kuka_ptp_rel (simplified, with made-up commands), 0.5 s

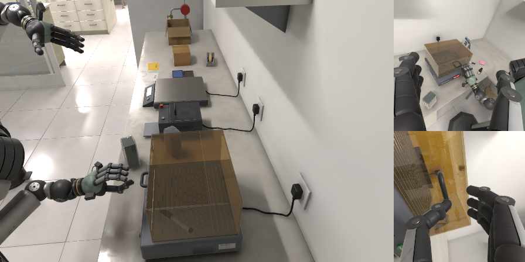R joints -40 -2 -28 138 60 24 -15, 349 -330 213, 67 -71 21, -19 11 98, 26, tips 0 -23 145, 23 21 147, 0 21 147, -23 21 147. L joints 95 56 -47 125 -47 29 -150, 409 12 567, 9 -94 -32, -98 -15 15, 126, tips 0 76 145, 23 -74 147, 0 -74 147, -23 -74 147. Torso joints 919. Camera 40 -938 878, 59 54 -60, 66 -75 -2

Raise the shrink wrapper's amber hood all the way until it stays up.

R: PTP_REL {A1 -0.72, A2 0.77, A3 0.01, A4 0.51, A5 -0.71, A6 -5.05, A7 -2.70}
R: GRIP(25.9)
